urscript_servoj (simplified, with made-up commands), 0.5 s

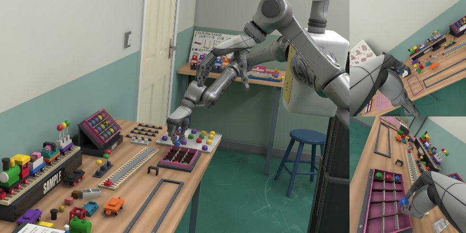R joints 41 61 -77 117 38 -36 29, 536 -181 77, -1 0 -100, 63 78 0, 9, tips 16 33 134, 17 69 135, 7 48 70, -11 46 62. L joints -28 77 70 133 96 -96 26, 349 540 506, 0 0 -100, -100 0 0, 104, tips 9 10 133, 25 -112 135, 6 -113 135, -11 -113 131. Torso joints 835. Base. Camera 324 1904 802, 11 -95 -28, -99 -13 8
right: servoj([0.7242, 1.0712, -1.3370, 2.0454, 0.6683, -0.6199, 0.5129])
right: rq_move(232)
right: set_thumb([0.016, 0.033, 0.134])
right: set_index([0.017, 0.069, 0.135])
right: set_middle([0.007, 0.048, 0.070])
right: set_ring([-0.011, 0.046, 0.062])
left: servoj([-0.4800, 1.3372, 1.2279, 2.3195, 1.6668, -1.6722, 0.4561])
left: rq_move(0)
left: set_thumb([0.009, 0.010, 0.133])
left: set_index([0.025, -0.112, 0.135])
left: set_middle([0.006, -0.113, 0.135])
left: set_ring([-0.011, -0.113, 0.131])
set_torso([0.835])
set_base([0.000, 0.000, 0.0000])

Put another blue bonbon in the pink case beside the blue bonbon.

right: servoj([0.6531, 0.8090, -1.2546, 1.9456, 0.4145, -0.8571, 0.7842])
right: rq_move(255)
right: set_thumb([0.016, 0.039, 0.132])
right: set_index([0.018, 0.062, 0.134])
right: set_middle([0.007, 0.048, 0.069])
right: set_ring([-0.011, 0.045, 0.063])
left: servoj([-0.4800, 1.3366, 1.2301, 2.3224, 1.6677, -1.6734, 0.4582])
